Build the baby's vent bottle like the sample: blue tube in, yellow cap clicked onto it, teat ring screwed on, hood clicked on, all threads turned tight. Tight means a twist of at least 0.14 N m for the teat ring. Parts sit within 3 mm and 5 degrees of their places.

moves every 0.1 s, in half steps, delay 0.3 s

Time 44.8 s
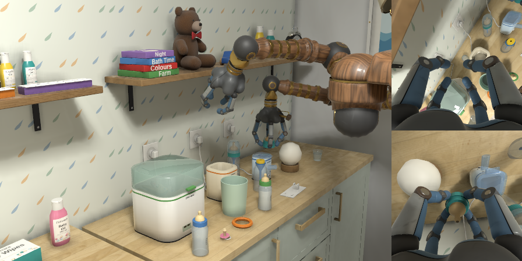C513 R583637751499600501400499501051t500466678i535500678m500537678r464500678e685586738 L514570656468575558584495554051t500535679i535500679m500465679r466500678e628529662

R491482442499408498500e487478500
R487482441497408500500e479490497
R482484442499410498500e475492495
R479488441500410500500e469488495
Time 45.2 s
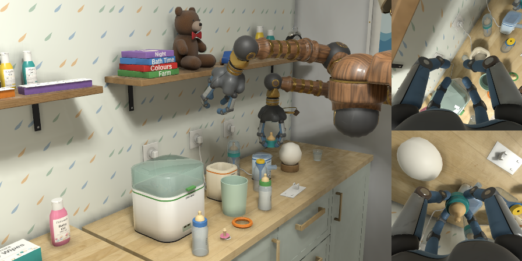C513 R583633739500600501423500436051t500466678i535500678m500537678r464500678e686578740 L514570656468575558584495554051t500535679i535500679m500465679r466500678e628529662

R475488440500410500500e465490493
R473488439499410498500e461488491
R473490439499410498500e460490489
R473490439498410501500e458496488
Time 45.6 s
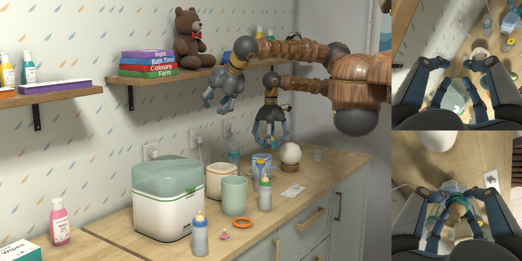C513 R578630727500600500482500402051t500466678i535500678m500537678r464500678e682575739 L514570656468575558584495554051t500535679i535500679m500465679r466500678e628529662

R473490439498410501500e461494488
R473492439501410502500e457492486
R473494439501408502500e459496485
R472494442500410503500e462496485
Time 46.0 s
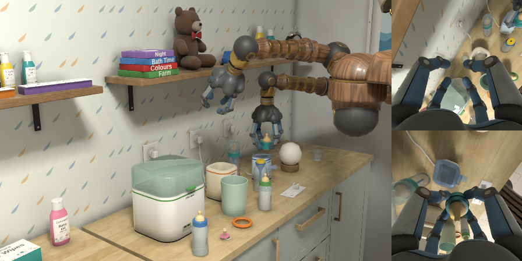C513 R572628714500600499549499413051t500466678i535500678m500537678r464500678e674572737 L514570656468575558584495554051t500535679i535500679m500465679r466500678e628529662

R476498447500418503500e464500486
R480504451501428502500e467504486
R486506465501448502500e475500489
R492506478500468500500
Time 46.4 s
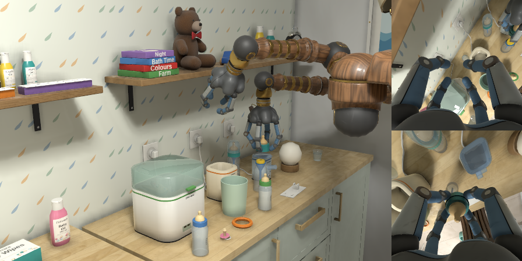C513 R566627702500600500593500464051t500466678i535500678m500537678r464500678e665570735 L514570656468575558584495554051t500535679i535500679m500465679r466500678e628529662

R498504488498484501500
hold
R502498499
hold
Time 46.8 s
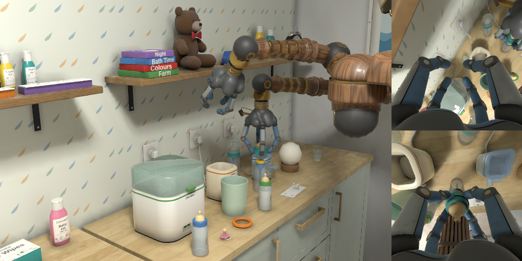C513 R563629695499600500600501498051t500466678i535500678m500537678r464500678e660570732 L514570655468575558584495554051t500535679i535500679m500465679r466500678e628530662

hold
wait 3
R503498497502500499500
hold
hold
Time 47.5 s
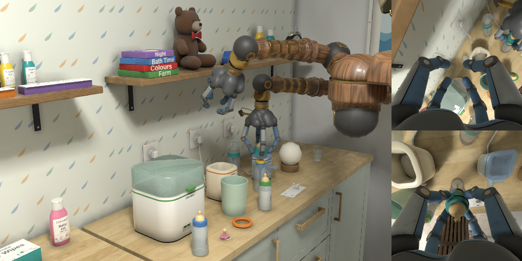C513 R563629695499600500600501499051t500466678i535500678m500537678r464500678e660571733 L514570655468575558584495554051t500535679i535500679m500465679r466500678e628530662

hold
R499508498
R499516498
R502528499
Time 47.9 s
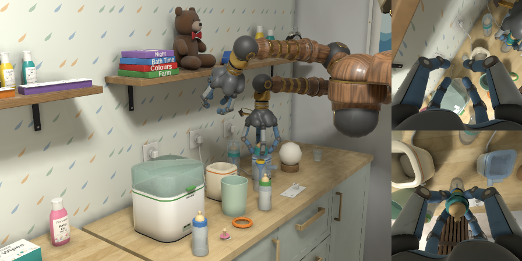C513 R563629695499600500600501499051t500466678i535500678m500537678r464500678e660570732 L514570655468575558584495554051t500535679i535500679m500465679r466500678e628530662

R500534500501500502500
R500534500
R500530497t499526485m501459476r540501477
R500524497
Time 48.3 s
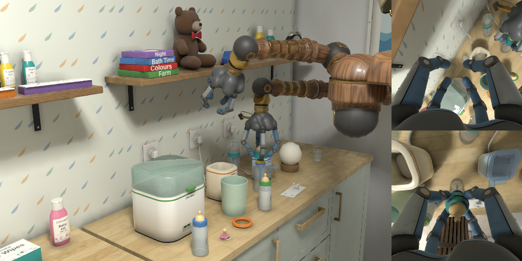C513 R563634696499600500600501499051t500466678i535500678m500537678r464500678e660573732 L514570655468575558584495554051t500535679i535500679m500465679r466500678e628530662

R500520497
R502512499
R502506499500504500500
R502506499500526500500e499504498
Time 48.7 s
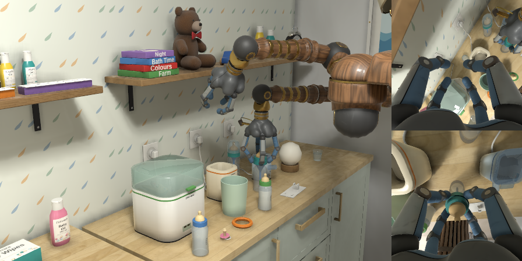C513 R563640696499600501600501499051t500466678i535500678m500537678r464500678e661577732 L514570656468575558584495554051t500535679i535500679m500465679r466500678e628530662

R502506499500552500500
R502506499500576500500 L500500497
R502506499500590500500e497514497
R503506497500596500500
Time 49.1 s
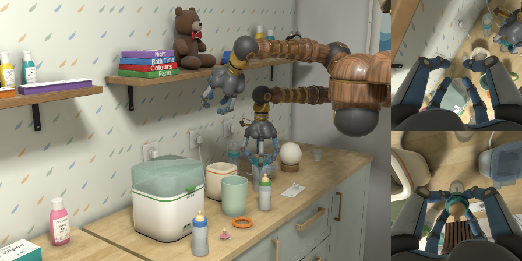C513 R563641696499600501599501486052t500466678i535500678m500537678r464500678e661578732 L514570655468574558584495554051t500535679i535500679m500465679r466500678e628529662

R503506497500598500500
R503506497500596500500e496518495
R503506497499596498500
R502506499499596498500
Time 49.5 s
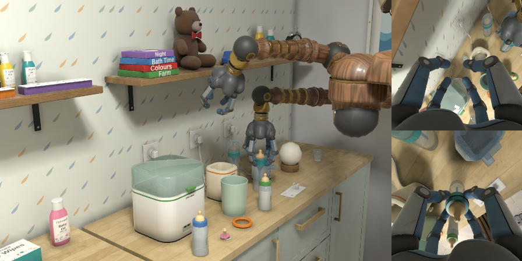C513 R563641696499600501568501427051t500466678i535500678m500537678r464500678e661580732 L514570655468575558584495554051t500535679i535500679m500465679r466500678e628529662

R502508499500596500500e495518494
R502508496500598500500e499518496
R502506496500598500500e498522494
R502506496499596498500
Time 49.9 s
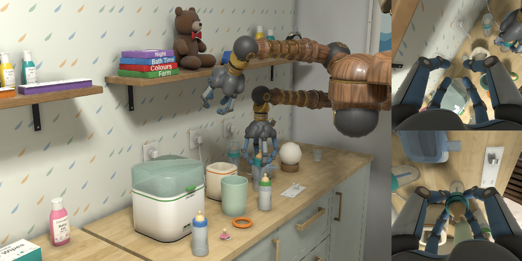C513 R563641696500600501503501400051t500466678i535500678m500537678r464500678e660584731 L514570655468575558584495554051t500535679i535500679m500465679r466500678e628530662

R502508496499596498500t499526486i461501476m500460477r539500477e496524493
R502508496500596500500e496522493
R502508496500596500500e499526493
R502508496499598498500e498528491
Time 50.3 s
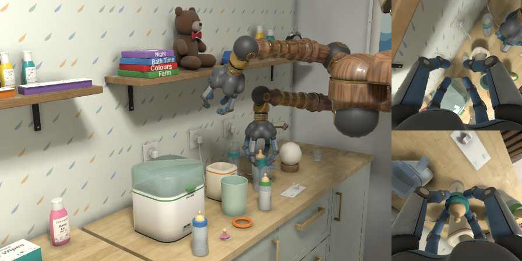C513 R563641696500600500435500424051t500466678i535500678m500537678r464500678e660588730 L514570655468575558584495554051t500535679i535500679m500465679r466500678e628529662

R502508496499598498500e498528491
R502508496500596500500e501528492
R502508496500596500500e499530490
R502508496497596500500e498532488
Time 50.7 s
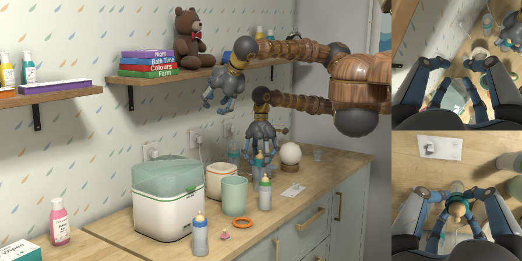C513 R564641696500600500401500487051t500466678i535500678m499537678r464500678e660592729 L514570655468574558584495554051t500535679i535500679m500465679r466500678e628530662

R502508496497596500500e498532488
R500508497500598500500e497532487
R500508497500598500500e497534484
R502508496498596501500e497534484
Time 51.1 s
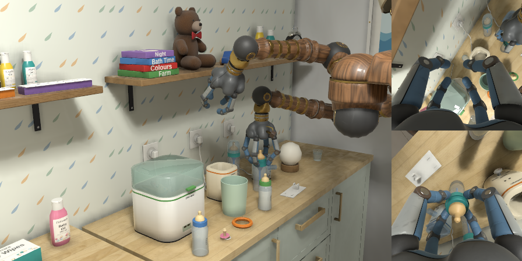C513 R564642696500600499417500556051t500466678i535500678m499537678r464500678e660597727 L514570655468575558584495554051t500535679i535500679m500465679r466500678e628530662

R502508496497596500500e497534484
R500508497499598498500e495536481
R500510497500600500500e493534480
R500508497500590500500e502510496
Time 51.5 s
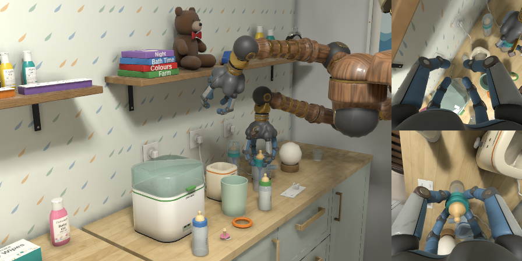C513 R563642695499600499476500597051t500466678i535500678m500537678r464500678e659603724 L514570655468574558584495554051t500535679i535500679m500465679r466500678e628529662

R500508497500574500500e506474516
R500504497500548500500e508462522
R503496497t499524488i464500480m500464480r536501481e506468516
R503494497498504501500t500511495i482500493m500482493r517500493e505482509
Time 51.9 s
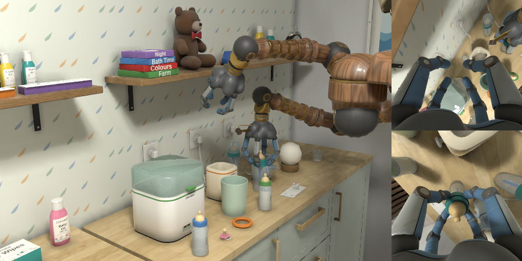C513 R563642696499600500543501590051t500466678i535500678m500537678r464500678e658608722 L514570655468574558584495554051t500535679i535500679m500465679r466500678e628529662

R500496497t500499500i500500501m500499500r501500500
Ri501500500m500501500r499500500
Rt500499500i501500500m500501500
Rt500499499i501500499m500501499r499500499
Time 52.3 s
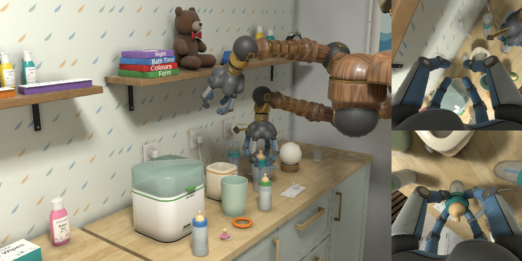C513 R563641696499600500556501583053t500465678i536500679m500537678r464500678e659601725 L514570656468575558584495554051t500535679i535500679m500465679r466500678e628529662

Rt500497499i503500499m500503499r497500499
Rt500489500i510500499m500510500r490500500
Rt500489501i511500500m500511501r489500501
Ri508500501m500506501r492500501
Rr497500500
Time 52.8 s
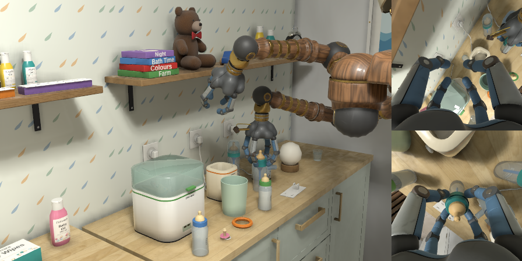C513 R563641695499600500556501583058t500462678i539500679m500540678r461500678e659601725 L514570655468575558584495554051t500535679i535500679m500465679r466500678e628529662

hold
hold
R500498497500480500500e503470513
R500498497500454500500e509428529
R503498500503432500500e506426526
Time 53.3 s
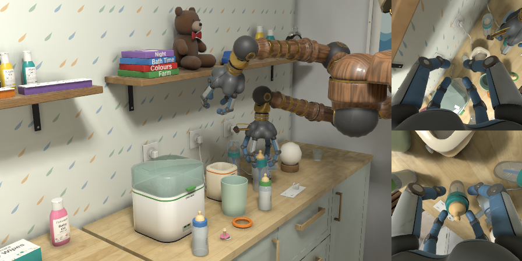C513 R563641695498600500556501583078t500451679i549500679m500549679r451500679e659601725 L514570655468575558584495554051t500535679i535500679m500465679r466500678e628529662

R503498500503414500500
R502498499500406500500e502480506
R502498499499406498500
R503498500500404497500e498478504
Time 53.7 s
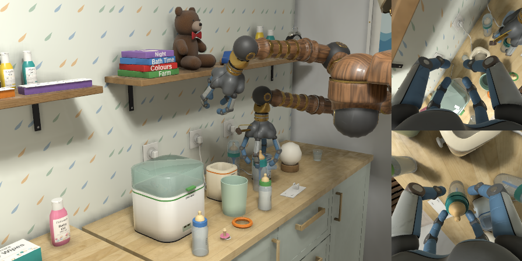C513 R563641695499600500528500596078t500451679i549500679m500549679r451500679e660589729 L514570655468575558584495554051t500535679i535500679m500465679r466500678e628529662

R502500499502404499500
R499498498503406500500
R500498497500406500500e500482503
R502498499500404500500
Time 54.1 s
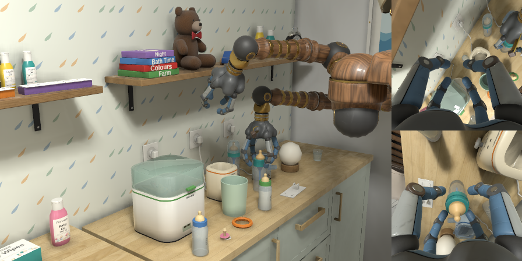C513 R563641696500600500457500590078t500451679i549500679m500549679r451500679e661585731 L514570655468575558584495554051t500535679i535500679m500465679r466500678e628529662

R502498499500404500500
R500500497500406500500e498488501
R500498497500406500500
R502498499503404500500
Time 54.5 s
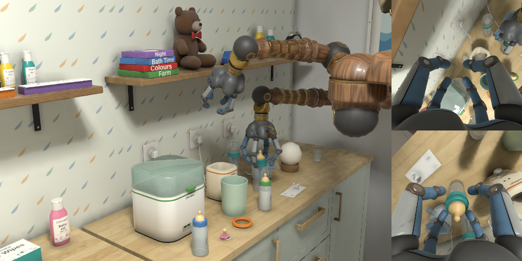C513 R563641696499600500408499539078t500451679i549500679m500549679r451500679e661581732 L514570655468574558584495554051t500535679i535500679m500465679r466500678e628529662

R502498499503404500500e498488501
R500498497500406500500
R500498497500406500500e497490500
R500500497500406500500
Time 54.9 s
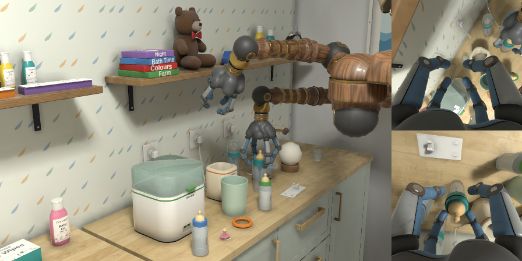C513 R563641696499600500406499467078t500451679i549500679m500549679r451500679e661579732 L514570655468575558584495554051t500535679i535500679m500465679r466500678e628529662

R502498499500404500500e497492500
R502498499500404500500
R502498499501406502500e497492500
R500498497501406502500
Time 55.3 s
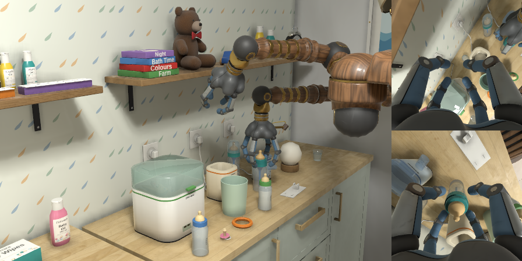C513 R563641696500600500451499413078t500451679i549500679m500549679r451500679e661576732 L514570655468574558584495554051t500535679i535500679m500465679r466500678e628529662

R500498497501404502500e497490500
R500498497500404500500
R502498499502406499500
R502500499501406502500e497490500
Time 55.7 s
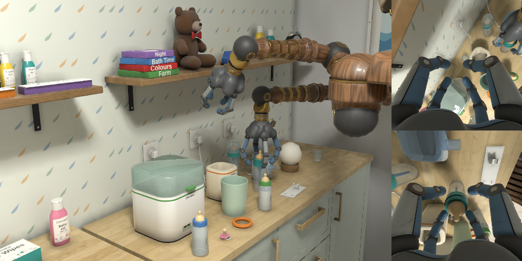C513 R563641696500600500522500402078t500451679i549500679m500549679r451500679e661574732 L514570655468575558584495554051t500535679i535500679m500465679r466500678e628529662

R500500497501404502500
R502496499500410500500t500503500i496500500m500497500r503500500
R500498497500424500500t500505498i491500497m500492497r507500498
R500498497500444500500t500501500i498500500m500499500r501500500e496498498
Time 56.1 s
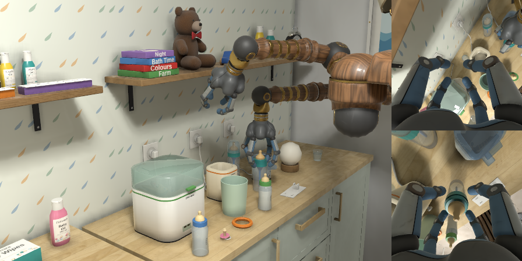C513 R563641696500600500581500442078t500451679i549500679m500549679r451500679e661572733 L514570655468575558584495554051t500535679i535500679m500465679r466500678e628529662

R500498497500472500500t500503499i495500498m500496499r504500499
R502498499t500509497i487500496m500487496r513500496
Rt500502501i498500501m500498501r502500501
Rt500501502i499500502m500499502r501500502
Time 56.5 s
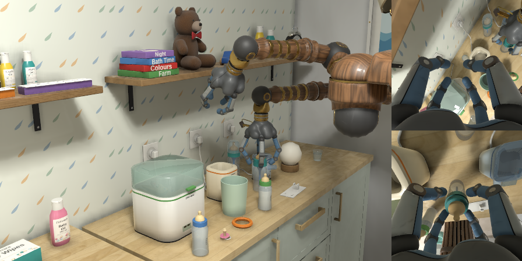C513 R563641696500600500600500496069t500455678i543500678m500544677r456500678e661571733 L514570655468575558584495554051t500535679i535500679m500465679r466500678e628529662

Rt500500502i506500502m500506502r494500502
Rt500504501m500503501r496500501
Rt500505500
Rt500505500
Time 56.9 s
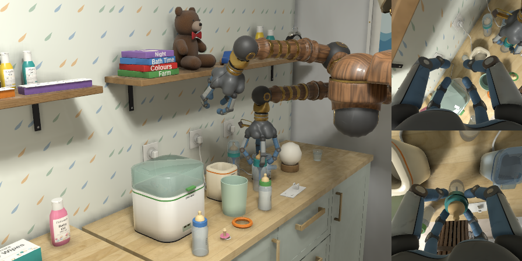C513 R563641696500600500600500499062t500458678i540500678m500540678r459500678e661571733 L514570655468575558584495554051t500535679i535500679m500465679r466500678e628529662

Rt500506500
Rt500505500
Rt500505500
Rt500508496i489500496m500487496r512500496
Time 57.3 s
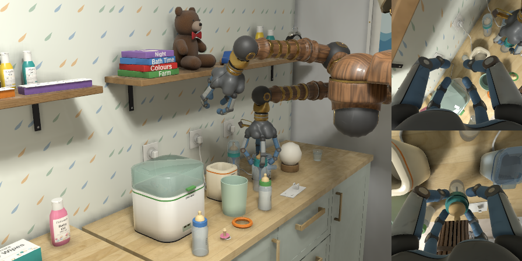C513 R563641696500600500600500499060t500463679i543500679m500543679r456500679e661571733 L514570655468575558584495554051t500535679i535500679m500465679r466500678e628529662

Rt500517491i473500489m500471488r528500489
Rt500526484i462500480m500458477r539500479
Rt500526485i468500483m500458477r533500482
R500498497i469501483
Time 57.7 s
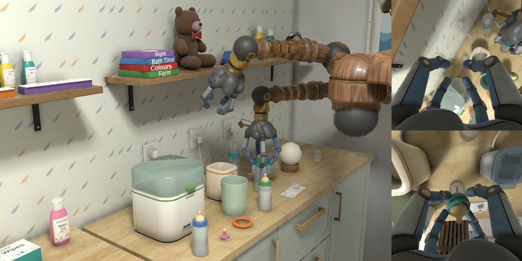C513 R563641696500600500600500499055t500468679i542500678m500543679r458500678e661571733 L514570655468575558584495554051t500535679i535500679m500465679r466500678e628529662

hold
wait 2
R500504497
R500508497500504500500
R502508499500526500500
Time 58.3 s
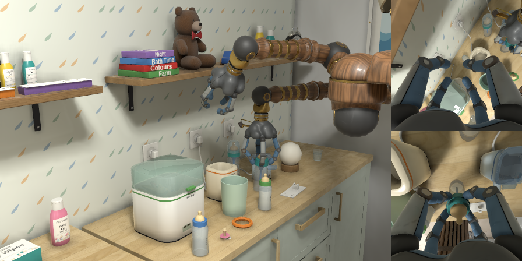C513 R563641696500600500600500499052t500470677i535499676m500541678r464500676e661571733 L514570655468575558584495554051t500535679i535500679m500465679r466500678e628529662

R502508499500552500500e499510498
R502510499500576500500i469503484e499510498
R502512499500590500500e499514498
R503512497500596500500e499516498
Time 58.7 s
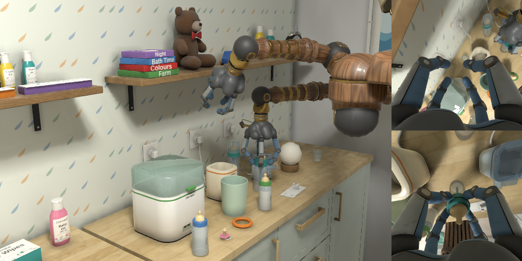C513 R563642696500600500599500485052t500470678i535499675m500541678r464500676e661572733 L514570655468574558584495554051t500535679i535500679m500465679r466500678e628529662

R503512497500596500500e497520497
R503514497500596500500e502520499
R503514497500596500500e497520497
R502516496500596500500i468501483m500460479e502518499
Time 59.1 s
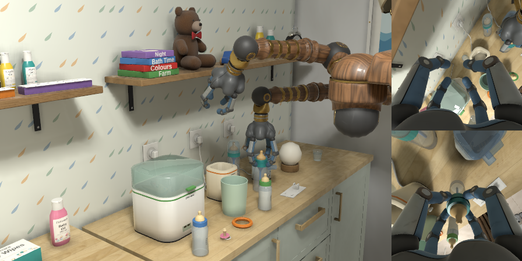C513 R563642696499600500568500427052t500469678i535499675m500541678r464500676e661573733 L514570655468574558584495554051t500535679i535500679m500465679r466500678e628530662

R502516496500598500500e497518497
R502518496499598498500e496524495
R502518496499596498500e496522495
R502520496500596500500e496522495
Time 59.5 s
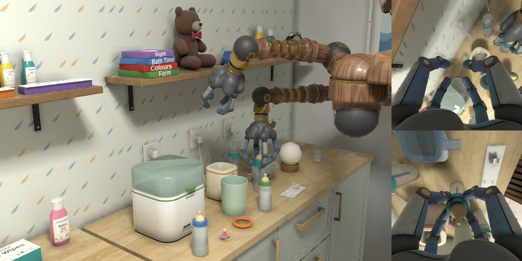C513 R563642696499600500502500400052t500469678i535499675m500540678r464499676e661575732 L514570655468574558584495554051t500535679i535500679m500465679r466500678e628529662

R500520494502596499500e499526496
R500520494499596498500e495526494
R499522496500596500500e499524496
R499522496502598499500e498526494
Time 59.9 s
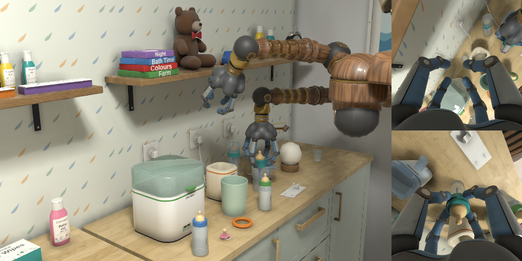C513 R564643696499600500435499424052t500469678i535498675m500540677r465499676e661578732 L514570655468574558584495554051t500535679i535500679m500465679r466500678e628530662

R497524497499598498500e494528492
R497524497499596498500e496530493
R499526498499596498500e496530493
R499526498500596500500e500530494
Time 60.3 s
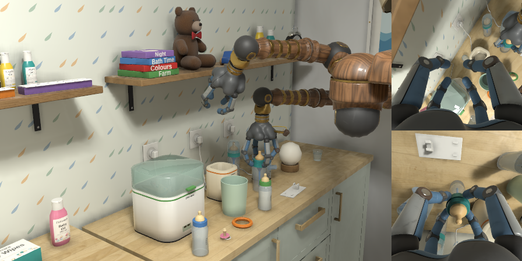C513 R564643696499600500401499487052t500469678i535498675m500540677r465499675e661581732 L514570655468574558584495554051t500535679i535500679m500465679r466500678e628530663

R497528500502598499500e499532493
R498528501499598498500e498534491
R498528501499596498500e498532491
R501528502499596498500e499538490
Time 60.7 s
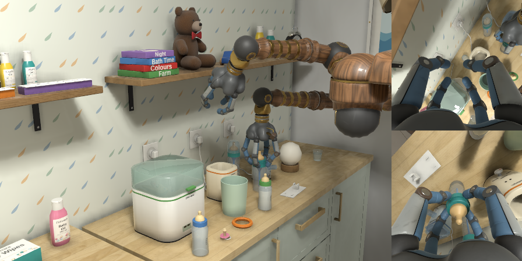C513 R564643695499600500417499556052t500469678i535497675m500540677r465499675e661585731 L514570655468574558584495554051t500535679i535500679m500465679r466500678e628530662

R501528502499598498500e499538490
R504528502500598497500e499534490
R504528499500598497500e498536488
R505526496499590498500e500512497
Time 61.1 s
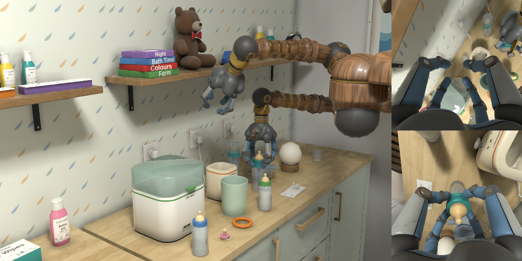C513 R563643695499600500475500597051t500469678i536496675m503539677r466501675e660589730 L514570655468574558584495554051t500535679i535500679m500465679r466500678e628530662

R503526497497576497500e503494503
R503528497497552497500e503504500
hold
R503526497499506498500
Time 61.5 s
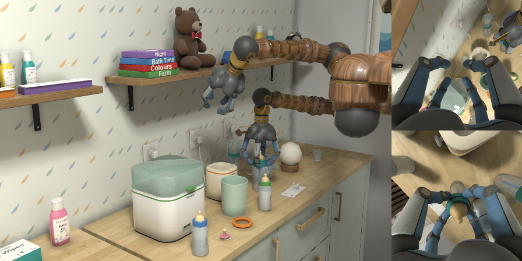C513 R563643696499600501542500591051t500469677i536495675m504540677r466501674e660592729 L514570655468574558584495554051t500535679i535500679m500465679r466500678e628530663

hold
hold
R503528497497508497500
R502528496496518498500
R502528496497526500500
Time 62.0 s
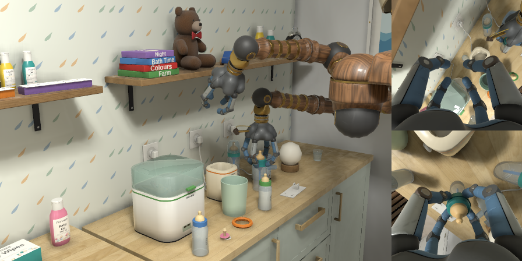C513 R563643696499600501555499584051t500469677i536495675m505540677r466502674e660590729 L514570655468574558584495554051t500535679i535500679m500465679r466500678e628530662

R502530496499532498500
R502530496497534497500
R503530497497530497500e500518494
R502530499499520498500
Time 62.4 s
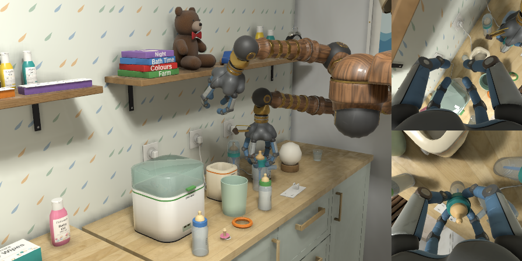C513 R563643696499600501563500577051t500469677i536495675m505540676r466502674e660592729 L514570655468574558584495554051t500535679i535500679m500465679r466500678e628530662

hold
R503530497
hold
Lt500501500i501500500m500499500r498500500
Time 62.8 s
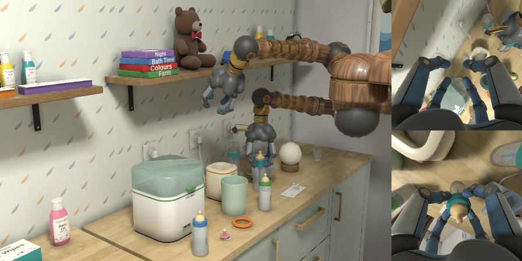C513 R563643696499600501577500564051t500469677i537494675m506540676r467502674e659592728 L514570655468574558584495554051t500535679i535500679m500465679r466500678e628530663

R503528497 L498502501t500506500i507500500m500494500r493500500
R503524497 L495508504t500511500i512500500m500489500r488500500
R503518497 L491530511497498500500
R503510497 L484556519
R503506497 L486552517499498498500e498520507
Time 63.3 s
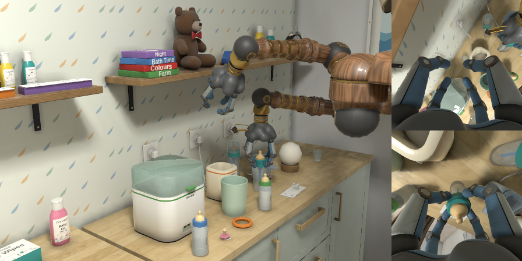C513 R563643696499600502577500563051t500469677i537494675m505540676r467502674e659592728 L514570655468574558584495554054t500537679i536500679m500464679r464500678e628530663

R503506497497502500500 L494524505e505484496
Le509464489
Le510460487
Rt500524487i470504485m497465483r528500485 L502498499e507462486
